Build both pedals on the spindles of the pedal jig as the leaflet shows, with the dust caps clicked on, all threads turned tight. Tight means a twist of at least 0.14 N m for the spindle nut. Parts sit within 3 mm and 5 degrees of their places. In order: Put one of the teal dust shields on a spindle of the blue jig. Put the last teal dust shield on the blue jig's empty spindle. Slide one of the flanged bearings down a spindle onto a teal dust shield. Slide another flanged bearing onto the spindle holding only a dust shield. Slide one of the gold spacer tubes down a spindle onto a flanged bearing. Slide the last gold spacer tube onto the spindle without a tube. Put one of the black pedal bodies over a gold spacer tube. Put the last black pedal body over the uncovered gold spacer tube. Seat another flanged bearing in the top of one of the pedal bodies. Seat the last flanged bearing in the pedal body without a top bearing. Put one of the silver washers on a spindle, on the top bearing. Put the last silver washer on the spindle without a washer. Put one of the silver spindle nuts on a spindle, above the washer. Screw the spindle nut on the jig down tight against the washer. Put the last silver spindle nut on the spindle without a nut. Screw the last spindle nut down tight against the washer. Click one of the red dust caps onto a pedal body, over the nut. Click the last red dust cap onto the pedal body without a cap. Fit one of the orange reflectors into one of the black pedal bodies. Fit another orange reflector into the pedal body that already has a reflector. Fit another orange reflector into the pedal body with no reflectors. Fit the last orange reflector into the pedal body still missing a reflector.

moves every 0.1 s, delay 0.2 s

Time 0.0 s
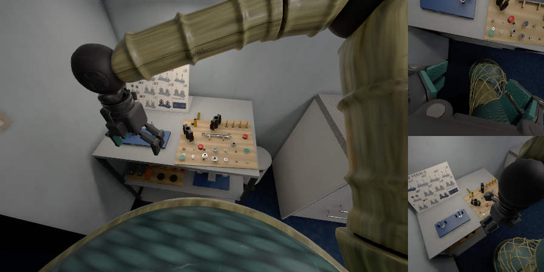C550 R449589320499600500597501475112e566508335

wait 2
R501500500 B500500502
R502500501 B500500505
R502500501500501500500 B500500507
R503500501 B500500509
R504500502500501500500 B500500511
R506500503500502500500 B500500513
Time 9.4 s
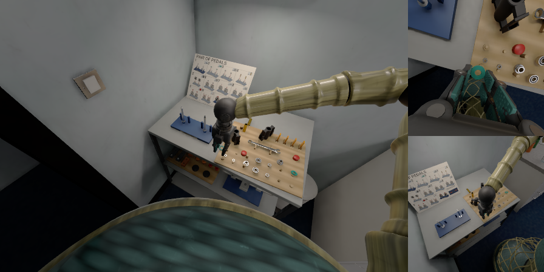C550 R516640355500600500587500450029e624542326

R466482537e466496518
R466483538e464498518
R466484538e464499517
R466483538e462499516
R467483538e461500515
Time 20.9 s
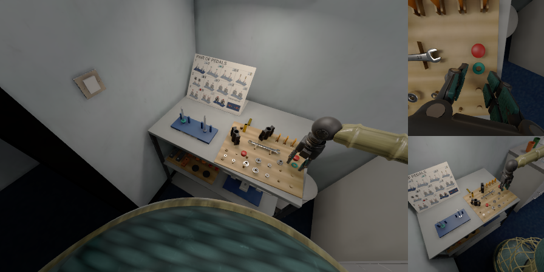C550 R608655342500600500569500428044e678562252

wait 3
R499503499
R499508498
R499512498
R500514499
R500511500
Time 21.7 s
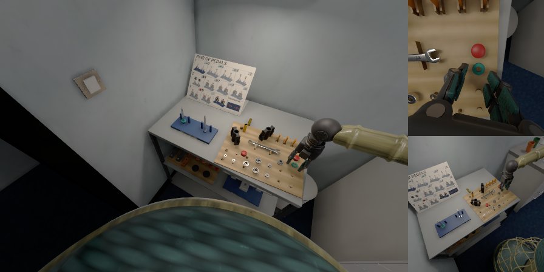C550 R608657342500600500569500428044e678563252

R499507500
R499503500
hold
hold
R499500500500500500474
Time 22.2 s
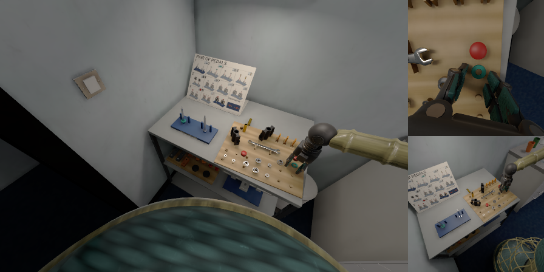C550 R608662342500600500569500428044e678564253

hold
hold
hold
hold
hold
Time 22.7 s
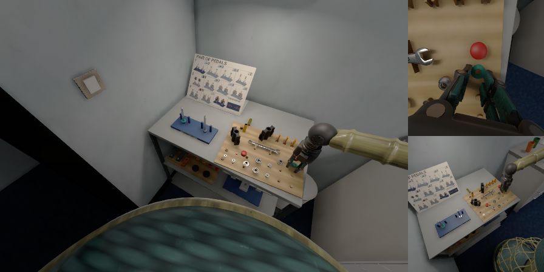C550 R608662342500600500569500428028e678564253

R500495500
R500487500e500499497
R498474500e501495494
R496465502e500490496
R488461506e497486506
R478463511e494484517
R466470516499498500500e490484531
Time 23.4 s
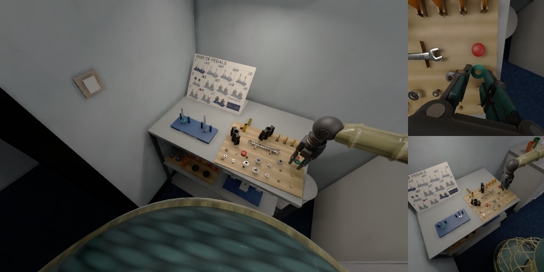C550 R607651342500600501569501428028e678561251

R457478520499495500500e485485543
R453484523500495500500e481486548
R452486524500496500500e478487549
R452487523500497500500
R452487522501497501500
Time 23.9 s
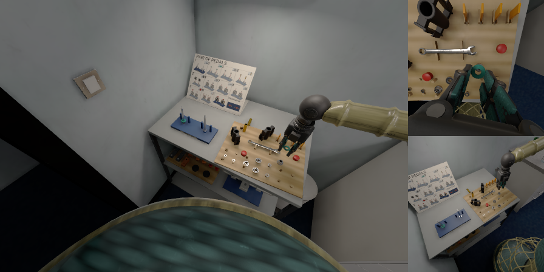C550 R589636351500600500573500431028e671553269

R452487522501496501500
R452486522500496501500
R451486523500497500500e468491542
R452487523501497500500e467494540
R452487523501497500500e465493538
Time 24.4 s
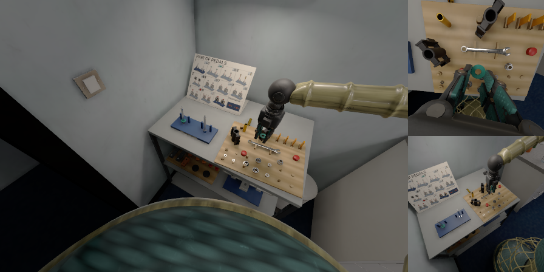C550 R562629364500600500577500436028e656545295

R452487522500496501500
R452487522500496501500
R452486523501497500500
R452487522501497500500
R452487522501496500500
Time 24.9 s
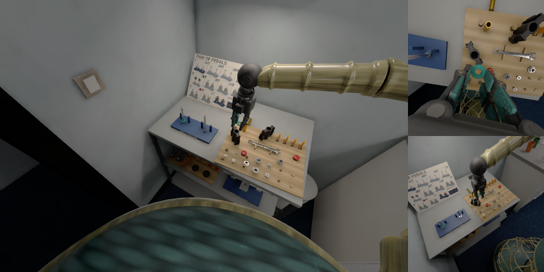C550 R536621377500600499581500442028e636541316

R452486523500496501500e458498527
R453487522500497501500e459501525
R458490520501497500500
R464494517501497500500
R474503512
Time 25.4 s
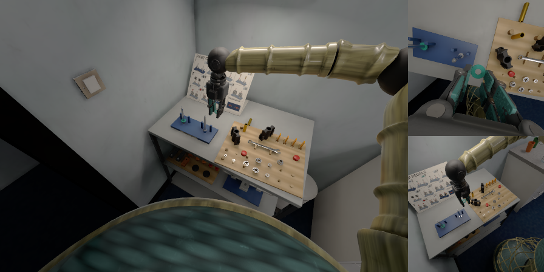C550 R510614390500600499585500447028e612538332

R484513507501499501500
R493517504
R498513501
R500507500
hold
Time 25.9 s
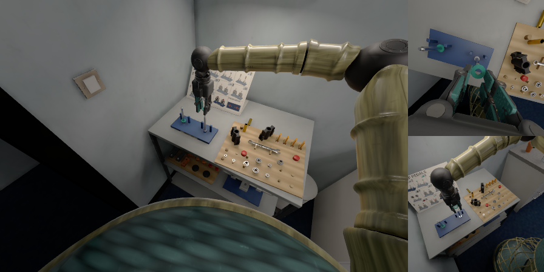C550 R497617396500600500586500450028e600541338

hold
hold
R500500499
hold
hold
hold
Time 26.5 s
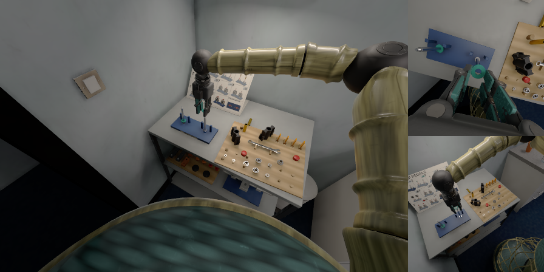C550 R497619396500600500586500450028e600541339

hold
R500505500
R500510500
R500515499
R499517499
R499516499
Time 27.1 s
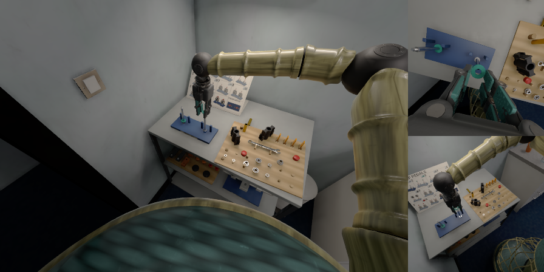C550 R497622396500600500586500450028e600543339

R499513499
R500511499
R500512500
R500517500
R499525499
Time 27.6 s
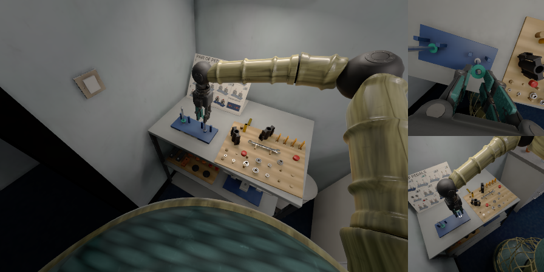C550 R497630396500600500586500450028e600546340

R499531500
R499535499
R498531500
R498524500
R499516499
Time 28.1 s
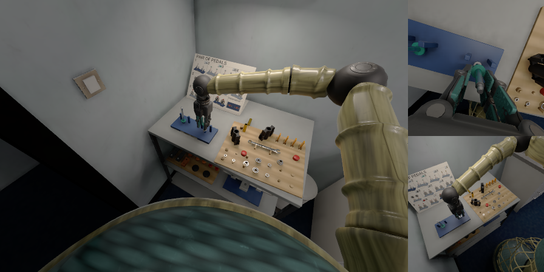C550 R497645396500600500586500449028e599554342

R499509499
R499504499
hold
hold
hold
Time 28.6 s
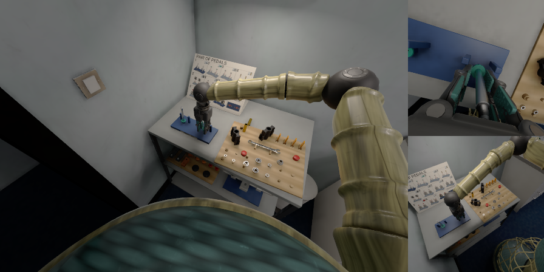C550 R497652396500600500586500449028e598558343

R499500500500500500511
hold
hold
R500499500
hold
hold
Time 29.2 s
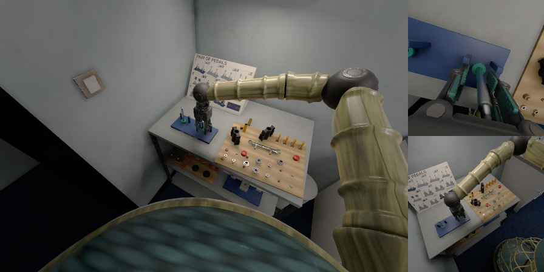C550 R497652396500600500586500449039e598558343

hold
R500494500
R500488500
R500477500
R499467500
R500458500e505482495
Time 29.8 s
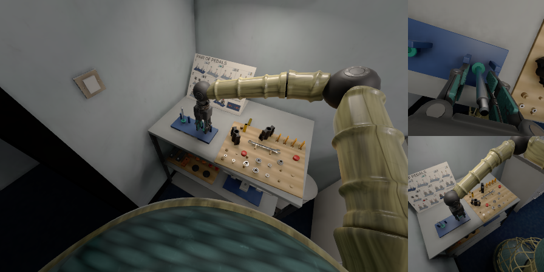C550 R497648395500600500586500449039e598555342

R500453499e505479494
R502454497
R505460494499500500504
R511474488
R517486483500501500500
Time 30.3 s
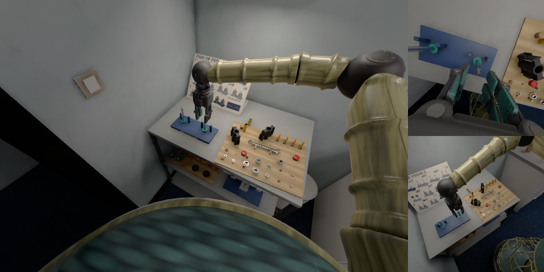C550 R497627395500600501586501450039e600545339

R524501476500502500500
R530511471499503500500
R532517467499503500500
R533519466500503500500
R533520466500502499500
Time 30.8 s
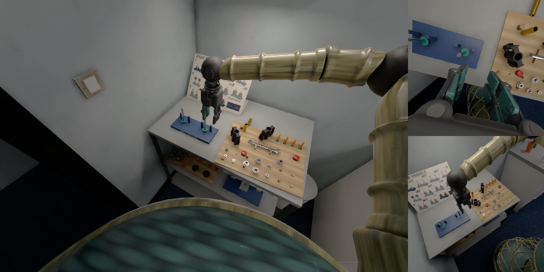C550 R508622384500600500585501447043e613540332

R533519466499502499500e535508478
R533520466499503500500e534511477
R533520466499503500500e534510475
R533520465499502500500e532509474
R532520466499503500500e531511473
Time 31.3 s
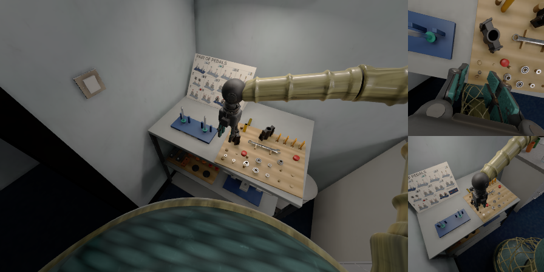C550 R526633365500600501582501443043e633544320

R531519468500503499500
R529520471500503499500
R521523478
R512525486
R505521494
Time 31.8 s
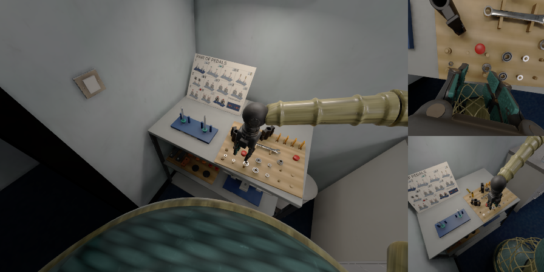C550 R544644347500600501579501439043e649549305

R501514498
R500506499
R500501500
hold
hold
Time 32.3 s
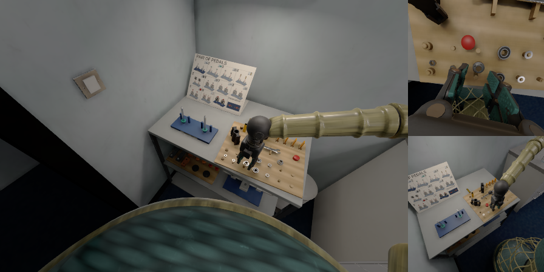C550 R547653343500600500579500438043e652554303

hold
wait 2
R500503501500502500500e501506500
R500507501500503500500
R500512500
R500514500500501500500
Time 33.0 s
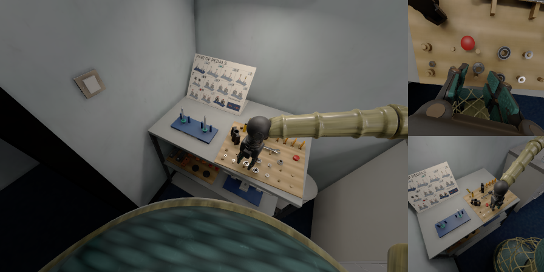C550 R547654343500600500578500437043e652555303

R500512500
R500508500
R500504500
hold
hold
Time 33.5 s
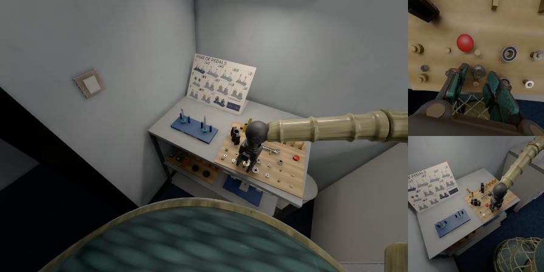C550 R547660343500600500577500436043e651558304

R499500499500500500474
hold
R500500500
hold
hold
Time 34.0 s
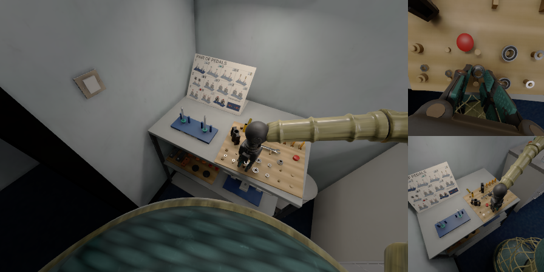C550 R547660343500600500577500436028e651558305

hold
R499494500
R499487500
R500475500
R499463501e504482492
R495456504e500480495
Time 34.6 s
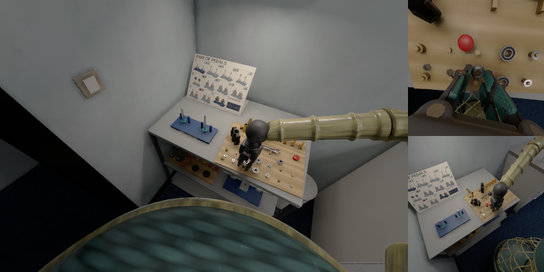C550 R547658343500600500577500436028e651557304

R490455508
R480463517499499500500
R470472525499498500500
R463482531500498500500
R460488534501498500500e462495535
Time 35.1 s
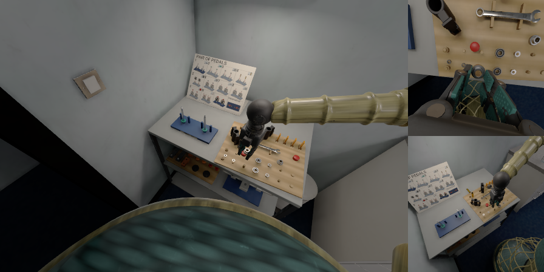C550 R543636347500600500577500436028e649545304

R459490535501497500500e462498534
R458490535500497501500e460498532
R458490535e459499530
R458490535501498500500
R459490535501497500500
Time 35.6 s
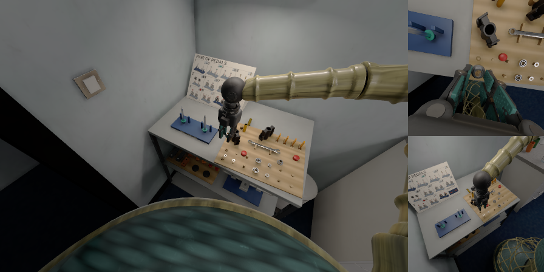C550 R521628366500600499580499440028e628541322

R458490535501497500500
R458490535501497500500
R459490535501498501500
R459490535501498501500
R459490535501497500500
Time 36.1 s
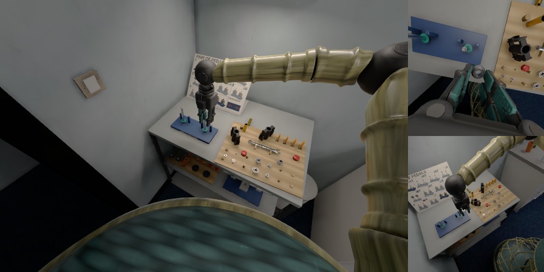C550 R499623385501600499583499444028e604540337

R459491535502497500500
R459491535502498500500
R463492532501498500500
R468495528501497500500
R477505520
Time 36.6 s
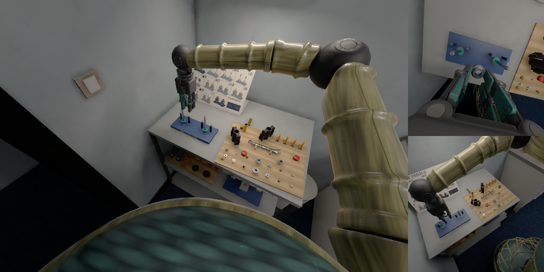C550 R476617405500600499585499448028e578542346

R486515512
R494517506
R499514503
R500507501
hold
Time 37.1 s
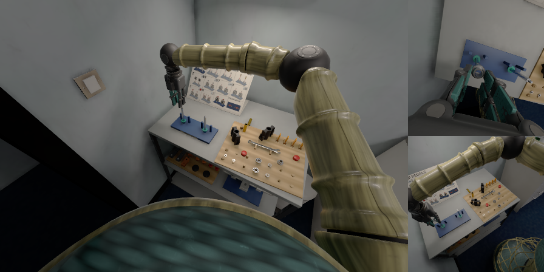C550 R465621414501600499587499450028e563547349

hold
hold
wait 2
R501501499
hold
hold
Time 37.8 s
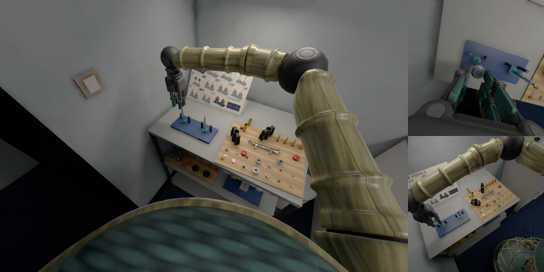C550 R465623415500600500587500450028e563548349

R500499500
hold
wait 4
R500504500
R500508499
R500511499
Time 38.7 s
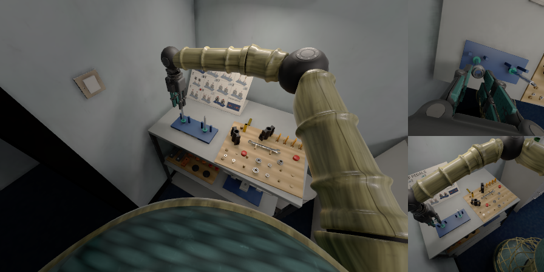C550 R465623415500600500587500450028e563548349

R500511500
R500511500
R500512500
R500518499
R499524499
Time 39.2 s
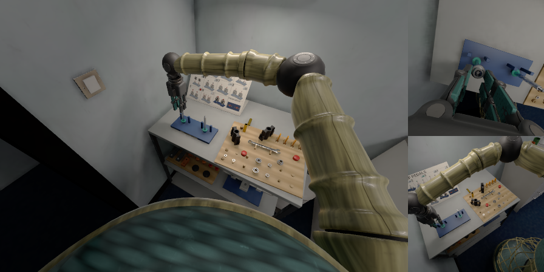C550 R465630415500600500587500450028e563552350

R499532499
R500537499
R500532499500500501500
R500525499
R500516499
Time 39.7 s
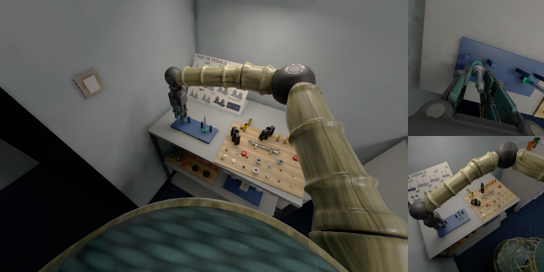C550 R465645414501600500587500450028e562559351

R500510499
hold
hold
hold
R500499499500500500510
